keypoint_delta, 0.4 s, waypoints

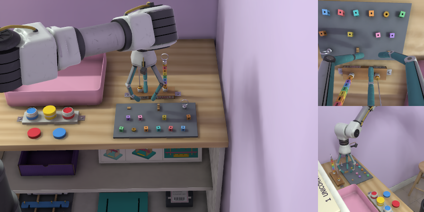R -69 1171 1395, 1 100 1, -88 0 48, 43, tips 0 -28 199, 25 14 200, -24 14 200. Base. Camera 1231, -1 66 75, 100 2 0

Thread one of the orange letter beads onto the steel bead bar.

R503517390503500498493500498t500499500i500500500m499501500 B500500500
